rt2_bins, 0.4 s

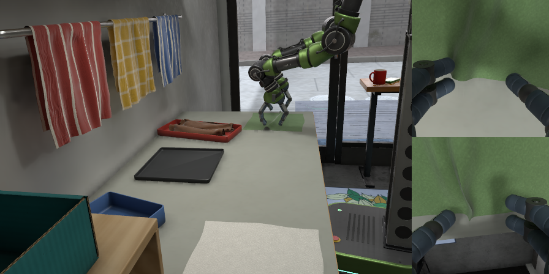R 474 -103 37, 6 1 -100, 98 18 6, 51, tips 0 -34 146, 12 33 147, -12 33 147. L 441 142 36, 6 1 -100, -98 -18 -6, 51, tips 0 35 145, 12 -34 146, -12 -34 146. Base. Camera 69 1640 515, 40 -85 -33, -91 -40 -6

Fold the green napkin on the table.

0 128 129 126 127 130 128 122 128 122 128 128 134 128 128 134 128 130 128 127 128 130 128 122 128 133 128 128 124 128 128 122 128 128 128 128
